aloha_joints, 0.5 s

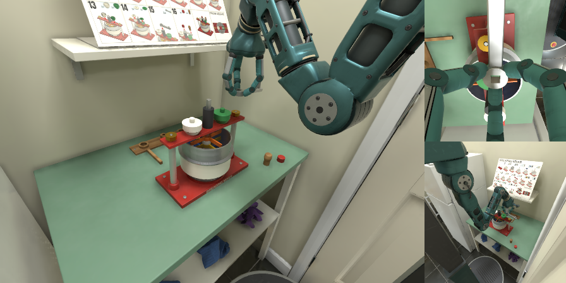R joints -2 6 133 -17 -102 -161, 412 -18 1064, 1 1 -100, -90 43 0, 22, tips 0 -19 151, 17 10 151, -17 10 151. Torso joints 822. Base. Camera 1 360 1237, 68 -50 -53, -55 -83 6
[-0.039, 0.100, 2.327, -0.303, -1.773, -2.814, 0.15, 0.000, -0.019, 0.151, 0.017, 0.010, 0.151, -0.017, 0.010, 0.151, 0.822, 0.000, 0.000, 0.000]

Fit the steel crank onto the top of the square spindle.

[-0.360, 0.189, 2.318, -0.468, -1.906, -2.707, 0.05, 0.000, 0.005, 0.138, -0.013, -0.008, 0.129, 0.013, -0.007, 0.130, 0.822, 0.000, 0.000, 0.000]
